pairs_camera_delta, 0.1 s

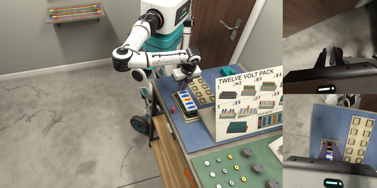R 211 -19 1039, -4 57 82, 96 -19 18, 19. L 385 -156 1896, 0 67 74, 4 74 -67, 30. Base. Camera 1672, 0 -67 -74

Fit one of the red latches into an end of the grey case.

R: position x=+0 y=+0 z=+0 grip=+15 | base forward=+0 left=+0 turn_left=+0.0
